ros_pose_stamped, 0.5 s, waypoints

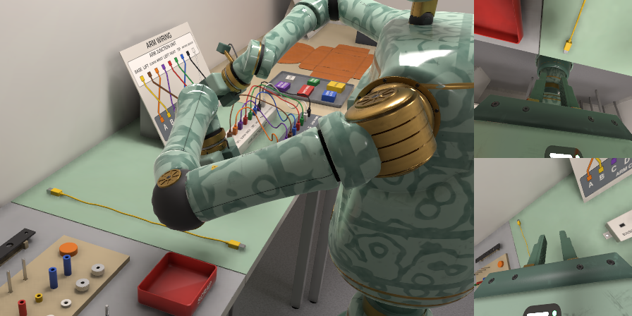R 550 -193 208, 71 0 -71, -24 -94 -24, 27. L 346 46 129, -45 -1 -89, 1 -100 1, 27. Base. Camera 19 977 729, 30 -84 -45, -93 -37 7
right_pose: {position: {x: 0.5496, y: -0.1933, z: 0.2081}, orientation: {x: -0.910, y: 0.157, z: -0.377, w: 0.065}}
right_gripper: {position: 0.0269}
left_pose: {position: {x: 0.3463, y: 0.0458, z: 0.1292}, orientation: {x: 0.973, y: 0.003, z: -0.230, w: 0.004}}
left_gripper: {position: 0.0268}
base: {forward: 0.0000, left: 0.0000, turn_left: 0.000}

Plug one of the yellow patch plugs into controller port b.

right_pose: {position: {x: 0.5646, y: -0.2107, z: 0.2084}, orientation: {x: -0.732, y: 0.560, z: -0.309, w: 0.234}}
left_pose: {position: {x: 0.3605, y: 0.0164, z: 0.0617}, orientation: {x: 0.924, y: 0.019, z: -0.382, w: 0.013}}
base: {forward: 0.0000, left: 0.0002, turn_left: 0.000}
